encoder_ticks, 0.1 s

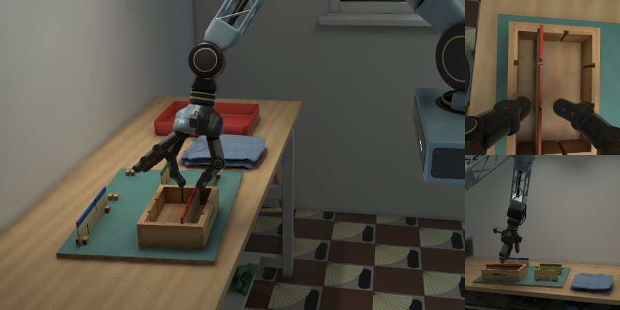R joints 41 49 39 114 -21 25 3, 673 -16 132, 10 33 -94, 99 2 11, 24, tips 0 -24 176, 30 124 157, 0 23 177, -30 122 159. Torso joints 565. Camera 289 1389 755, 19 -91 -36, -98 -19 -3
2519,2609,2495,3343,1815,2327,2082,24,0,-24,176,30,124,157,0,23,177,-30,122,159,565

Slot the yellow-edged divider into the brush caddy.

2585,2604,2519,3330,1819,2364,2032,34,0,-29,176,30,125,157,0,27,178,-30,125,157,565
